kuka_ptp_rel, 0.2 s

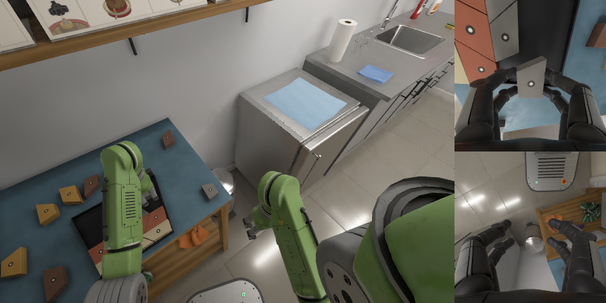R joints -2 -62 66 110 118 150 30, 274 -190 65, 0 0 -100, 0 100 0, 60, tips 18 -38 146, 18 38 147, -18 38 147, -18 -38 147. L joints -7 -19 65 68 125 134 -24, 504 167 70, 16 6 -98, 92 34 17, 38, tips 19 27 146, 18 -27 146, -18 -27 146, -18 27 146. Torso joints 787. Base. Camera 104 -21 727, 59 -17 -79, -28 -96 0

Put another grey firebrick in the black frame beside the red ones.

R: GRIP(59.6)
L: PTP_REL {A1 0.71, A2 0.26, A3 0.40, A4 -0.84, A5 0.52, A6 0.90, A7 -1.38}
L: GRIP(23.3)
